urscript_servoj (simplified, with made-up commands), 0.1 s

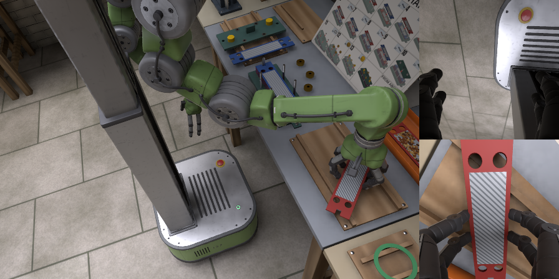R joints 36 -18 61 62 131 133 -36, 395 -432 842, 0 0 -100, -65 76 0, 50, tips 18 -33 146, 18 33 146, -18 33 146, -18 -33 146. L joints -17 -34 3 77 17 -73 129, 66 214 526, -24 12 -96, -2 -99 -12, 126, tips 18 74 147, 18 -74 147, -18 -74 147, -18 74 147. Torso joints 721. Base. Camera 21 -769 1601, 7 62 -78, 94 -30 -15
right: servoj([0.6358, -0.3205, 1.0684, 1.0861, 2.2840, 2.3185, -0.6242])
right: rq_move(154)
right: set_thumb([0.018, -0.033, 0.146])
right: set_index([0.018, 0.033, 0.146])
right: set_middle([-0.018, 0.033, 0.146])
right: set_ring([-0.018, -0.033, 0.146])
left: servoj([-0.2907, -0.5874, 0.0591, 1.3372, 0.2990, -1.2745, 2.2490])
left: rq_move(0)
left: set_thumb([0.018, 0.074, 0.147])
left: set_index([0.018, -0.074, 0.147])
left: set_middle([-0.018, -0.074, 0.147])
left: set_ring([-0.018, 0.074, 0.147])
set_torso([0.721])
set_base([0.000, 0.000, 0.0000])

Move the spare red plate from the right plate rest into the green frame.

right: servoj([0.6081, -0.3663, 1.2088, 1.0678, 2.1813, 2.4625, -0.7169])
right: rq_move(184)
right: set_thumb([0.018, -0.015, 0.142])
right: set_index([0.018, 0.008, 0.140])
right: set_middle([-0.018, 0.008, 0.139])
right: set_ring([-0.018, -0.008, 0.140])
left: servoj([-0.2880, -0.5872, 0.0587, 1.3368, 0.2980, -1.2736, 2.2463])
